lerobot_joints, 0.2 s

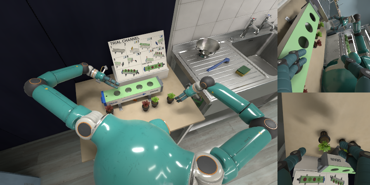R joints 85 57 -70 102 -83 63 80, 483 -67 148, 10 43 -90, -95 30 4, 79, tips 0 -52 146, 12 45 147, -12 44 147. L joints -37 102 24 103 -8 66 -130, 329 340 217, 15 -90 -40, -35 -43 83, 83, tips 0 51 146, 12 -49 147, -12 -49 147. Torso joints 480. Base. Camera -119 -67 933, 51 28 -81, 45 -89 -2
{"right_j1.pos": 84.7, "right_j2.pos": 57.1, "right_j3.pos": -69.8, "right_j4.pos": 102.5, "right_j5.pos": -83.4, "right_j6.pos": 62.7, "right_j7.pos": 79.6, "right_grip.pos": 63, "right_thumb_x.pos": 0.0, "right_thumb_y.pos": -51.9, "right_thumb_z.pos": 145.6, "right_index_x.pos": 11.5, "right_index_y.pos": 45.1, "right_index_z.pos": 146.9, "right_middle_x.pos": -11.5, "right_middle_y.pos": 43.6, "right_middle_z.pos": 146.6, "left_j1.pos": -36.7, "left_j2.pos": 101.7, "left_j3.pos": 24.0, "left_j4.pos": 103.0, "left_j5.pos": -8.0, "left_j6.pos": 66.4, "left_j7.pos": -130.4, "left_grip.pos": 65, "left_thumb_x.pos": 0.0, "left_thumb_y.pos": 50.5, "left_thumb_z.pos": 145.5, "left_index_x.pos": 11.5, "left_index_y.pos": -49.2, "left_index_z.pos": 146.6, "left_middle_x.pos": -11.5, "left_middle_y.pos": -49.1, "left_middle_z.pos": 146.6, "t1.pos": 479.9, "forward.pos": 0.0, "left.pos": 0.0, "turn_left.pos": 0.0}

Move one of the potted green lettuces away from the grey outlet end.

{"right_j1.pos": 88.3, "right_j2.pos": 50.6, "right_j3.pos": -74.1, "right_j4.pos": 100.7, "right_j5.pos": -90.0, "right_j6.pos": 65.4, "right_j7.pos": 90.3, "right_grip.pos": 54, "right_thumb_x.pos": 0.0, "right_thumb_y.pos": -43.9, "right_thumb_z.pos": 145.6, "right_index_x.pos": 11.5, "right_index_y.pos": 40.2, "right_index_z.pos": 146.9, "right_middle_x.pos": -11.5, "right_middle_y.pos": 39.6, "right_middle_z.pos": 146.6, "left_j1.pos": -36.8, "left_j2.pos": 101.5, "left_j3.pos": 24.2, "left_j4.pos": 103.2, "left_j5.pos": -8.1, "left_j6.pos": 66.4, "left_j7.pos": -130.3, "left_grip.pos": 66, "left_thumb_x.pos": 0.0, "left_thumb_y.pos": 50.5, "left_thumb_z.pos": 145.6, "left_index_x.pos": 11.5, "left_index_y.pos": -49.9, "left_index_z.pos": 146.5, "left_middle_x.pos": -11.5, "left_middle_y.pos": -49.8, "left_middle_z.pos": 146.5, "t1.pos": 479.9, "forward.pos": 0.0, "left.pos": -0.1, "turn_left.pos": 0.0}
